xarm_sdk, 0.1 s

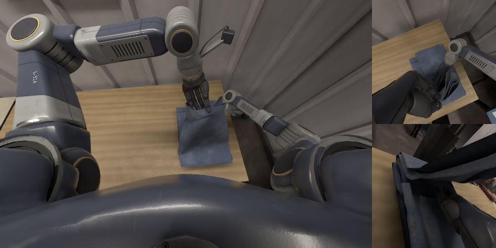R 356 -153 860, -5 10 -99, -78 61 10, 29, tips 56 104 74, 27 143 97, 5 153 102, -17 144 97, -40 123 85. L 323 -75 1192, -61 -38 -69, -72 -9 69, 2, tips 15 -34 126, 21 -51 126, 4 -50 127, -13 -48 122, -27 -48 109. Base. Head 0 66. Camera 94 -2 1565, 41 0 -91, 0 -100 0
right.set_servo_cartesian([356.1, -153.4, 859.7, 174.2, 2.8, -128.2])
right.set_gripper_position(258)
right.move_thumb(55.6, 103.8, 74.4)
right.move_index(26.7, 143.1, 96.8)
right.move_middle(5.1, 152.8, 101.8)
right.move_ring(-17.3, 144.5, 97.1)
right.move_little(-40.2, 122.9, 85.2)
left.set_servo_cartesian([323.3, -74.6, 1192.5, 135.2, -12.7, -70.7])
left.set_gripper_position(19)
left.move_thumb(14.9, -33.5, 125.6)
left.move_index(21.3, -51.1, 125.9)
left.move_middle(4.5, -50.1, 126.9)
left.move_ring(-13.0, -47.7, 122.2)
left.move_little(-26.9, -48.3, 109.3)
base.move(0.0, 0.0, 0.0)
head.move(0.1, 65.9)

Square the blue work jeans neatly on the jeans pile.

right.set_servo_cartesian([357.6, -153.1, 868.8, 175.9, 3.0, -128.7])
right.set_gripper_position(248)
right.move_thumb(56.0, 104.4, 74.7)
right.move_index(26.7, 142.8, 97.7)
right.move_middle(1.2, 150.9, 104.7)
right.move_ring(-17.2, 144.5, 97.1)
right.move_little(-40.3, 122.9, 85.2)
left.set_servo_cartesian([323.6, -74.3, 1193.0, 135.1, -12.8, -70.6])
left.set_gripper_position(0)
left.move_thumb(17.0, -54.5, 118.1)
left.move_index(20.4, -39.8, 121.1)
left.move_middle(4.8, -42.1, 122.8)
left.move_ring(-12.8, -46.7, 121.8)
left.move_little(-27.1, -48.4, 109.4)
base.move(0.3, 0.0, 0.0)
